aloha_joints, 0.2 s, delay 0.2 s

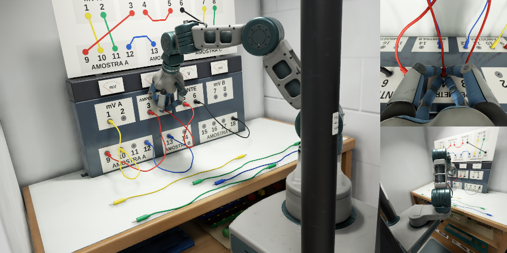R joints 55 -87 24 72 29 52 -40, 670 53 205, 54 -1 -84, 60 70 38, 17, tips 0 -20 158, 20 0 158, 0 16 156, -16 0 156. Torso joints 582. Base. Camera -341 549 441, 83 -49 -28, -53 -84 -10
[0.957, -1.516, 0.416, 1.264, 0.501, 0.904, -0.697, 0.10, 0.000, -0.020, 0.158, 0.020, 0.000, 0.158, 0.000, 0.016, 0.156, -0.016, 0.000, 0.156, 0.582, 0.000, 0.000, 0.000]

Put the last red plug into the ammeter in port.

[0.965, -1.525, 0.400, 1.271, 0.491, 0.907, -0.696, 0.15, 0.000, -0.019, 0.158, 0.019, 0.000, 0.157, 0.000, 0.024, 0.160, -0.025, 0.000, 0.160, 0.582, 0.000, 0.000, 0.000]
